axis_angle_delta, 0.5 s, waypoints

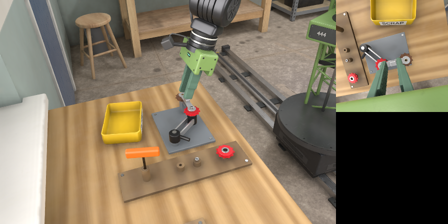R 936 -53 85, 30 -12 -95, -38 -92 0, 23. Camera 1354 425 517, -48 -64 -60, -77 64 -7

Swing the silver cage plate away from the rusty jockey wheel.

position: 0.0 0.1 -1.9; rotation: 0.55 0.75 0.36 0.1
